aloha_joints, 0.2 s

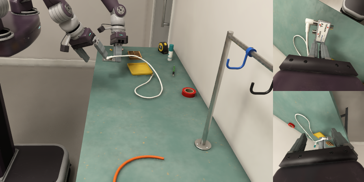R joints 5 -19 72 99 99 17 -168, 426 -156 165, 51 25 -82, -82 43 -38, 85. L joints -14 41 37 61 41 42 0, 520 -25 99, 0 -46 -89, -30 85 -44, 11. Torso joints 783. Camera 496 -1139 557, 10 87 -49, 100 -8 6
[-0.238, 0.708, 0.637, 1.071, 0.719, 0.740, -0.007, 0.12, 0.089, -0.336, 1.262, 1.733, 1.734, 0.302, -2.929, 0.90, 0.783]

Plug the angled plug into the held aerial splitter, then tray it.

[-0.247, 0.704, 0.618, 1.042, 0.605, 0.746, -0.133, 0.00, 0.089, -0.335, 1.261, 1.734, 1.733, 0.301, -2.927, 0.90, 0.783]
